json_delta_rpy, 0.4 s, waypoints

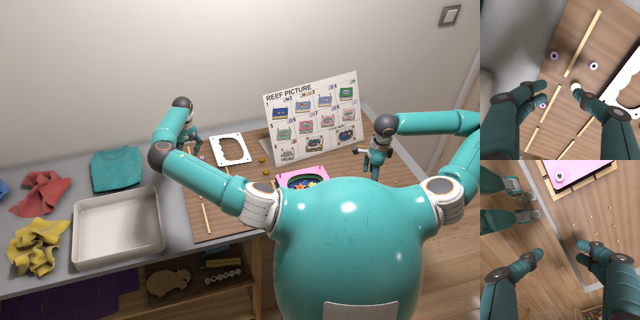R 320 -157 157, 3 0 -100, 99 -12 3, 49, tips 0 -34 145, 12 32 146, -12 32 146. L 499 500 102, -3 2 -100, 61 -79 -3, 39, tips 0 28 145, 12 -27 147, -12 -27 147. Base. Camera -611 252 1174, 71 3 -71, 1 -100 -4

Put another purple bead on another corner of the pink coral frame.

{"right": {"position": {"x": -15.7, "y": -100.6, "z": 19.1}, "rotation": {"roll": 0.4, "pitch": 1.8, "yaw": 0.0}, "thumb": {"thumb_x": 0.0, "thumb_y": 0.1, "thumb_z": 0.0}, "index": {"index_x": 0.0, "index_y": -0.5, "index_z": 0.1}, "middle": {"middle_x": 0.0, "middle_y": -0.1, "middle_z": 0.1}}, "left": {"position": {"x": 40.6, "y": 39.2, "z": -34.4}, "rotation": {"roll": 0.8, "pitch": -0.4, "yaw": 6.9}, "thumb": {"thumb_x": 0.0, "thumb_y": 0.3, "thumb_z": 0.1}, "index": {"index_x": 0.0, "index_y": 0.1, "index_z": -0.6}, "middle": {"middle_x": 0.0, "middle_y": 0.1, "middle_z": -0.6}}, "base": {"forward": 0.1, "left": 0.0, "turn_left": 0.0}}
